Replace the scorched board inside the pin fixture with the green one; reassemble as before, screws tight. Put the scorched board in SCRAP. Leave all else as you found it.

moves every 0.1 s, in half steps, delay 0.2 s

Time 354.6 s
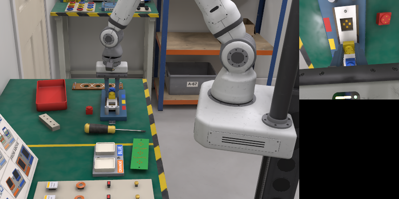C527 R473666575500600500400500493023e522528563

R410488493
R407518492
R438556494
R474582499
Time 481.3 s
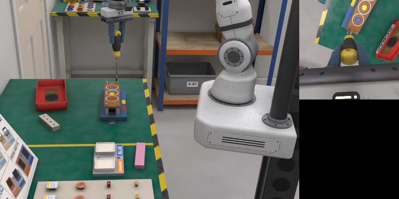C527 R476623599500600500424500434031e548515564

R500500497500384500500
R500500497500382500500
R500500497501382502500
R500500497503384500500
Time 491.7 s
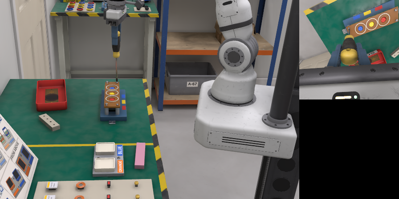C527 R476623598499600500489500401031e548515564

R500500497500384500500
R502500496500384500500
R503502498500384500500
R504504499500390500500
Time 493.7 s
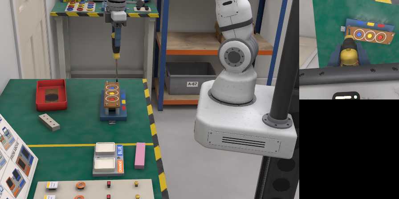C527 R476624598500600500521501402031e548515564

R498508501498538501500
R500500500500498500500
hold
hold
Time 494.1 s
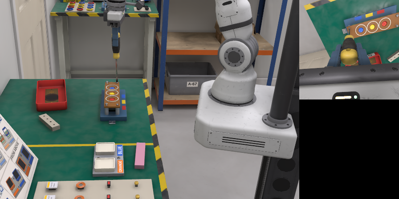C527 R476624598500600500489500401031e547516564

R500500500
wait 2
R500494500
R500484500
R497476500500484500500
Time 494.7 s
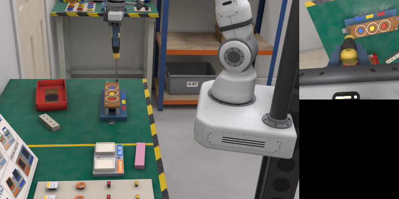C527 R476624598500600500495500400031e547516564

R496472498500462500500
R493480498500434500500
R489490498500408500500
R487498500500394500500
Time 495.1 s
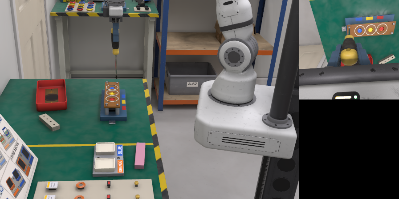C527 R475619598500600500514500401031e549515563

R488500497502392499500
R489498496503390500500
R488498497500390500500
R487498500500390500500
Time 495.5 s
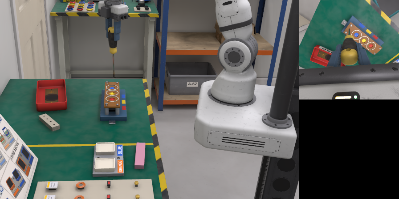C527 R472619598500600500579500438031e548515563

R487500500500390500500
R489500496500390500500
R489502496500392500500
R490506497501396502500
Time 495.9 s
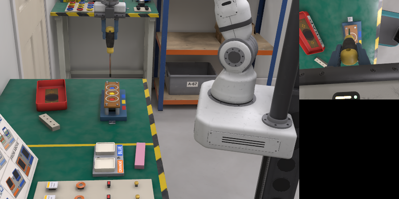C527 R470619597500600500599500515031e546516564

R493512500501406502500
R497512500500438500500
R500506500500474500500
hold
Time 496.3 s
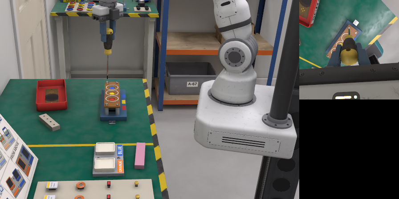C527 R468621597500600500565500576031e544517564

hold
R500506500
R498512501502500499500
R498512501
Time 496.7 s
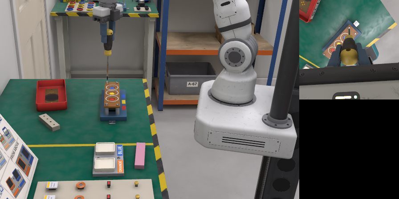C527 R468621597499600500561501580031e544517564

R499510498500508500500
R499506498500550500500
R499504498500594500500
R497504500500616500500
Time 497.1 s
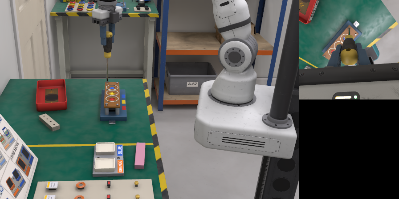C527 R468623597500600500565500576031e542517565

R497504500500622500500
R496504501499624498500
R497504502499622498500
R498504501498622501500
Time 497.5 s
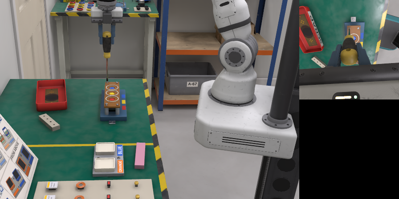C527 R467623596500600500600500502031e542518565

R500502503498622501500
R500502503500622500500
R498502504499622498500
R500502503497622500500
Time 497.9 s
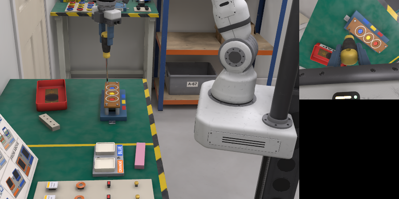C527 R466624597500600500564500423031e541518565

R501502504498622501500
R501502502498620501500
R501502502498620501500
R501502502498622501500
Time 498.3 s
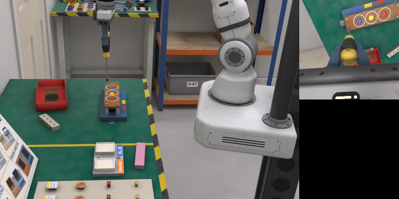C527 R466624598500600500480500402031e541518566

R502502503498622501500
R503502500498622501500
R503502500498622501500
R504502499498620501500
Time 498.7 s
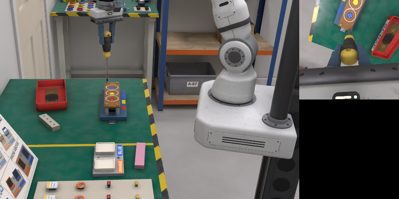C527 R467624598500600500411500454031e541518566

R504502499498620501500
R503502498498622501500
R502502496500622500500
R500502497500622500500
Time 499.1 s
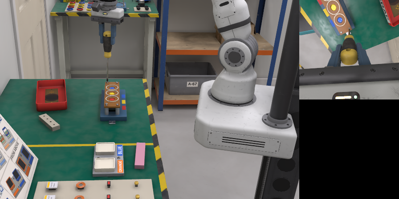C527 R468624598500600500408500540031e542518566

R500502497498620501500
R500502497498620501500
R500500497500614500500
R500494497501572502500
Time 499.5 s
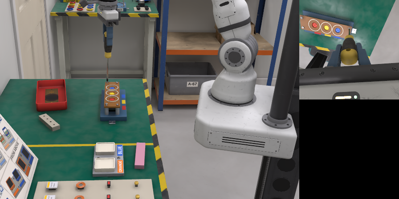C527 R468624598500600500473500596031e542518565

R500488500501518502500
R501486502500456500500
R501492502502410499500
R500498503502388499500
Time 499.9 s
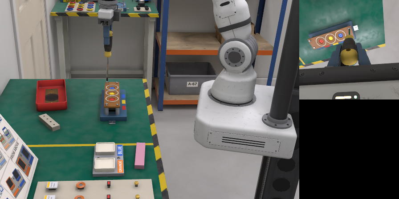C527 R468622597500600500510500599031e543517565

R500500503500384500500
R498500504500384500500
R498498504500384500500
R497498502502384499500
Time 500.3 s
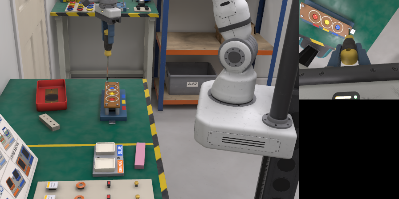C527 R468622598500600500435500576031e543517565

R497500502500384500500
R496500501500384500500
R497500500500384500500
R496498498502382499500
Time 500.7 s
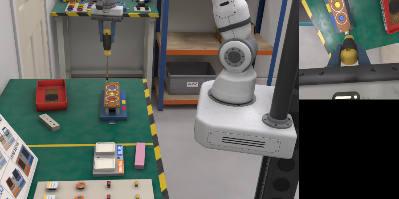C527 R467622598500600500400500501031e543517565

R496498498502382499500
R499500498500384500500
R500500497500384500500
R500500497500384500500
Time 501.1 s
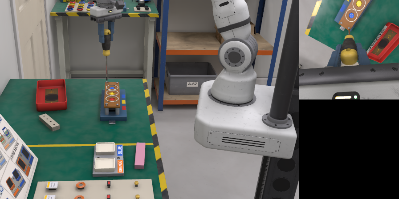C527 R466622598500600500435500424031e542518565

R499500496502382499500
R499500496502382499500
R500498497500384500500
R500498497500384500500
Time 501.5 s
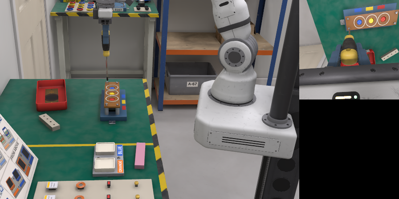C527 R466622597500600500515500401031e542518565

R503500498501384502500
R503502498501384502500
R503504498500390500500
R502508499500430500500
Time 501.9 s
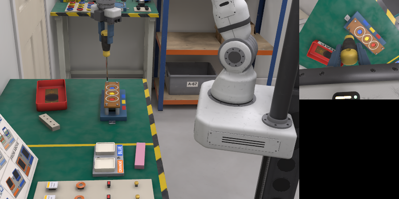C527 R467622597500600500584500446031e542518565

R500510500500474500500
R500506500
hold
hold
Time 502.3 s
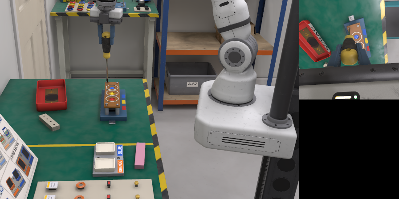C527 R467624597500600500599500485031e542518565

R500504500500548500500
R498504501500596500500
R497504502499616498500
R498504504497618500500
R500504503498618501500
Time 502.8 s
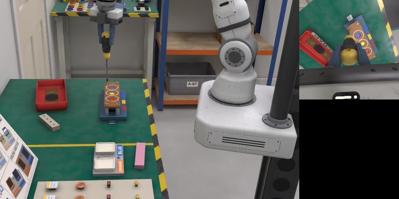C527 R467624597500600500589500454031e541518565

R500504503498620501500
R500504503499620498500
R501504504497618500500
R502504503498618501500
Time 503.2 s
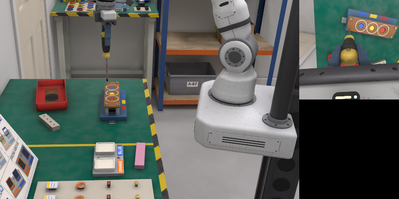C527 R466624597500600500523500403031e541518565

R504504502498620501500
R501504502498620501500
R504506502498618501500
R503506500498618501500
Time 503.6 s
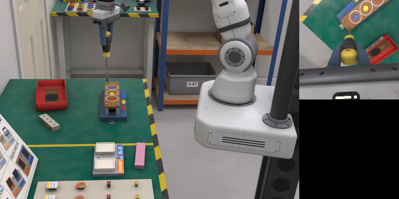C527 R467624598500600500441500419031e541518566

R503506500498618501500
R503506500500618500500
R503506498498620501500
R503506498500620500500
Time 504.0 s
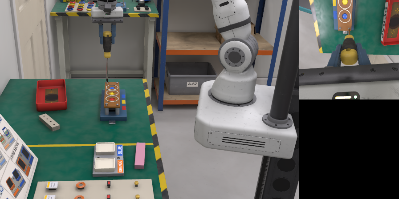C527 R467624598500600500400500491031e542518566

R502506499500618500500
R500506497500618500500
R500506497500620500500
R500506497500620500500
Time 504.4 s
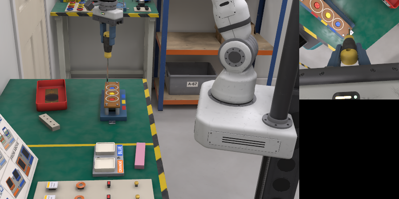C527 R468624598500600500428500570031e542518565

R500504497500610500500
R502498499500570500500
R502492499500520500500
R501488502500460500500
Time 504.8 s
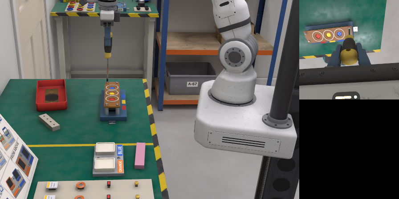C527 R468624597500600500504500600031e542518565

R501492504501410502500
R501498504501388502500
R500500503502384499500
R500498503502384499500
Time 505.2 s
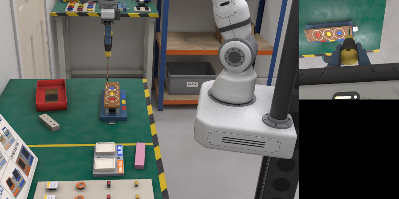C527 R468622597500600500483500598031e543517565

R497500502500384500500
R497500502500384500500
R497500502502384499500
R496498501502384499500
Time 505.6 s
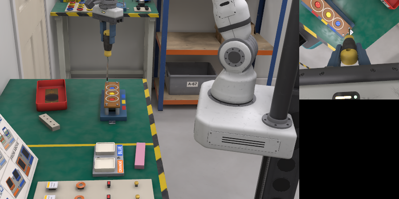C527 R468622598500600500414500552031e543517565

R497498500500382500500
R497500500500382500500
R497500500500384500500
R496500498502384499500
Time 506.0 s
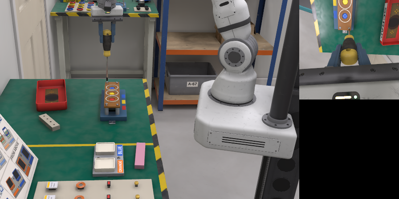C527 R467622598500600500405500469031e542518565

R498500497502384499500
R499500496500382500500
R500498497500382500500
R500498497500384500500
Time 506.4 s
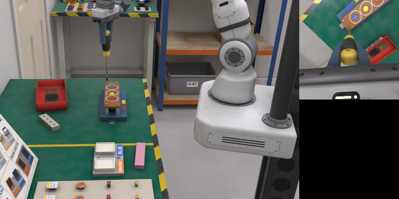C527 R466623598500600500462500408031e541518565

R500500497502384499500
R502500496502384499500
R502500496500384500500
R502500496500382500500
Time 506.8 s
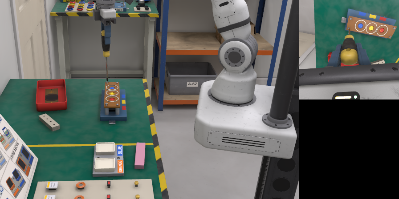C527 R466623597500600500545500411031e541518565

R503504498501390502500
R502508499501432502500
R500510500500474500500
R500508500
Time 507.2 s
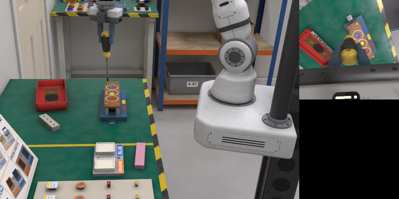C527 R467623597500600500597500474031e542518565

hold
hold
R498506501500550500500
R498506501500598500500
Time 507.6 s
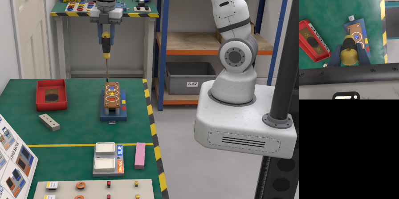C527 R467624597500600500599500486031e541518565

R498506504498616501500
R498506504498618501500
R498506504497618500500
R498506504499618498500
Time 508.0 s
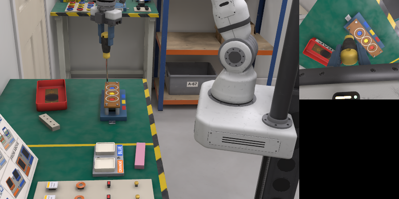C527 R466624597500600500577500436031e541518565

R501506504500620500500
R502506503498620501500
R502506503498620501500
R502506503498620501500
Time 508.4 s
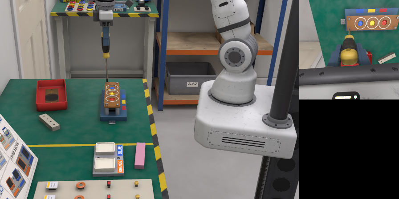C527 R466624598500600500502500400031e541518566

R502506503500618500500
R504506502498618501500
R504506502498620501500
R504506499500620500500
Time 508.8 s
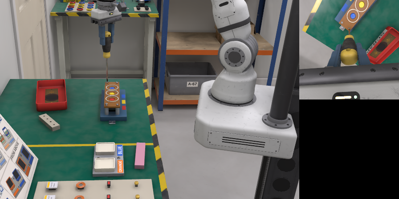C527 R467624598500600500426500433031e541518566

R503506498500620500500
R503506498500618500500
R504506499498618501500
R503506498498620501500
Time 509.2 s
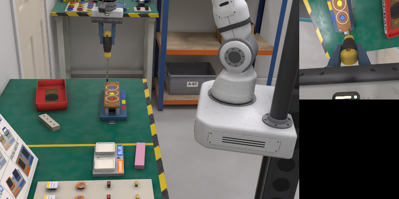C527 R468624598500600500401500513031e542518565

R500506497500620500500
R500506497500620500500
R500506497500620500500
R500504497500610500500
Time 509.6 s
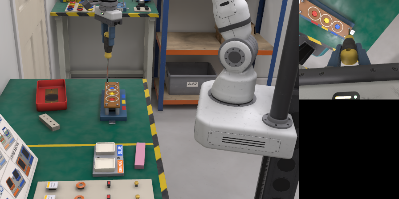C527 R468624598500600500445500584031e542518565

R500498497500570500500
R500492500500520500500
R502490503500460500500
R502492503500412500500
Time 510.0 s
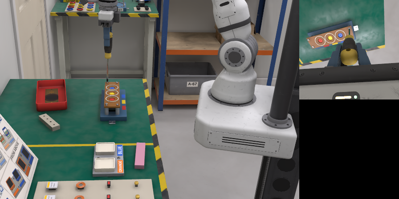C527 R468624597500600500514500599031e542518565

R501498504500388500500
R498500504502384499500
R498500504502384499500
R497498502500384500500
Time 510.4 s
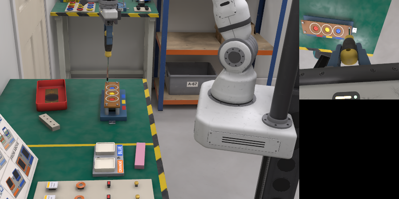C527 R468623598500600500462500593031e543517565

R497498502500384500500
R497500502500382500500
R496500501500382500500
R497500500500384500500
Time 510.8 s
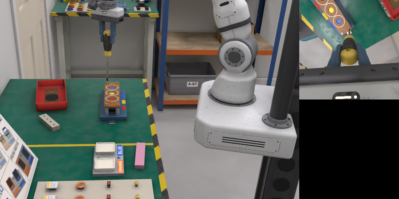C527 R468623598500600500405500532031e542518565

R497498500502384499500
R497498500502384499500
R496500498500384500500
R498500497500382500500
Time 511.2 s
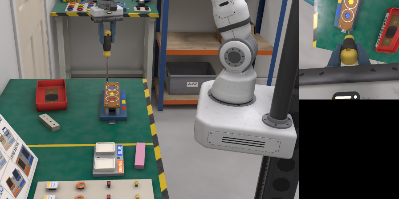C527 R467623598500600500414500449031e542518566

R499500496500382500500
R499500496500384500500
R500500497500384500500
R500500497503384500500
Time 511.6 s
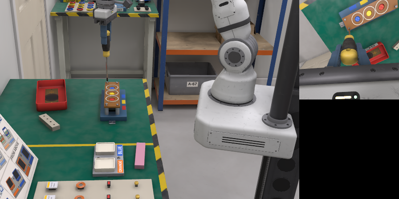C527 R466623598500600500483500402031e541518566

R502498496503384500500
R502498496500382500500
R503502498500382500500
R503506498500392500500
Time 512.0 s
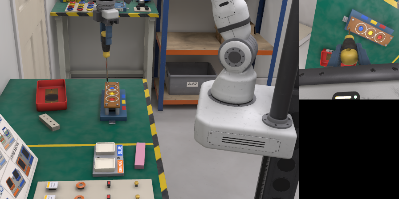C527 R466623597500600500563500422031e542518565

R502508499500432500500
R500510500500474500500
hold
hold
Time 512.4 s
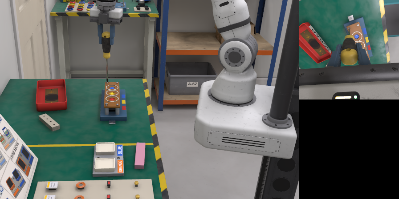C527 R467624597500600500599500483031e541518565

R500506500500548500500
R498506501500596500500
R497506502499616498500
R498506504497618500500
